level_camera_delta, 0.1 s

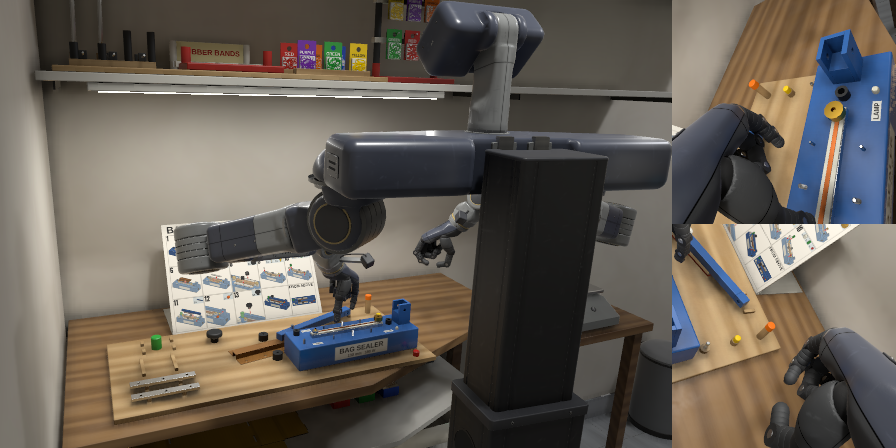R 277 477 1427, 0 100 0, -88 0 47, 10, tips 17 30 107, 18 65 108, 7 44 74, -10 40 66, -22 39 60. L 41 546 1278, -1 100 0, -44 0 -90, 49, tips 15 -2 125, 15 -89 126, 6 -43 74, -10 -40 66, -21 -39 59. Base. Camera 657, 1 25 97, 100 -3 0

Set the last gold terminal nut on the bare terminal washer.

R499500500500500500501t500499500i500500500m500500500r500500500l500500500 L465501496500517501485t500488500i500511500m500500500r500500500l500500500 B500500500
